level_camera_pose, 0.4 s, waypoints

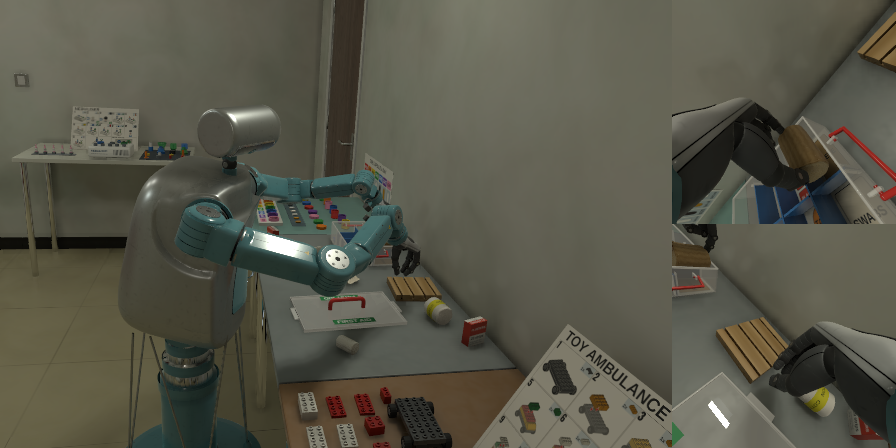R 232 590 1460, -9 98 17, 88 0 47, 8, tips 15 35 124, 21 58 126, 4 59 125. L 217 594 1803, -4 98 20, -98 0 -20, 44, tips 16 -7 124, 15 -87 125, 6 -44 73. Base. Camera 1482, 2 30 95, 100 -7 0
R558647615491598517588500547008t500500500i500500500m500500500 L554649701496598520402500480044t500500500i500500500m500500500 B500500500

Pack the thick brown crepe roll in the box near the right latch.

L554654701508597523403513479040t500498500i500502500m500500499
